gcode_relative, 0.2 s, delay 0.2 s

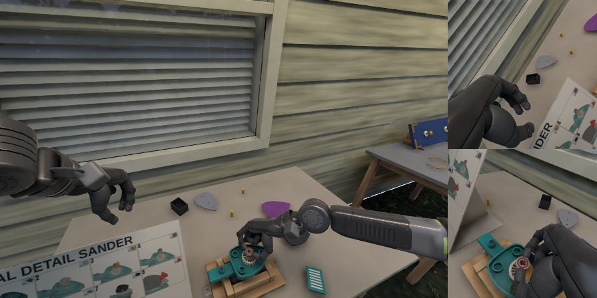R 407 -74 111, -31 34 -89, 68 73 5, 8, tips 18 31 107, 18 62 108, 6 45 63, -10 42 56, -22 41 51. L 372 222 323, 0 0 -100, -98 18 0, 19, tips 15 -30 124, 24 -63 125, 7 -64 125, -10 -41 66, -21 -39 60. Base. Camera 104 0 615, 89 -1 -46, -1 -100 0

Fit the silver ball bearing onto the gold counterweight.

T1 G91 G1 X-0.9 Y0.4 Z-3.1 A0.0 B0.0 C0.0 S0.0
T2 G91 G1 X-0.4 Y0.0 Z0.1 A0.0 B0.0 C0.0 S19.3
